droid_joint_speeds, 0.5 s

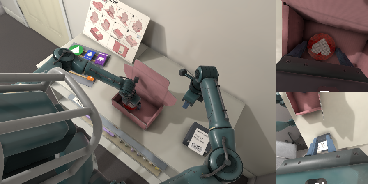R joints 102 30 -98 72 101 -92 -50, 560 -187 237, -1 0 -100, 100 1 -1, 28. L joints 76 22 -100 89 64 -70 73, 501 66 17, 22 -1 -98, 1 -100 1, 97. Torso joints 425. Base. Camera 65 -217 968, 46 26 -85, 62 -78 9

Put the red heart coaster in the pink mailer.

[0.00, 0.00, 0.00, 0.01, 0.00, 0.00, 0.00, 0.75, 0.15, 0.06, 0.09, 0.16, 0.12, -0.16, 0.01, 0.12, 0.000, 0.000, 0.000, 0.000]
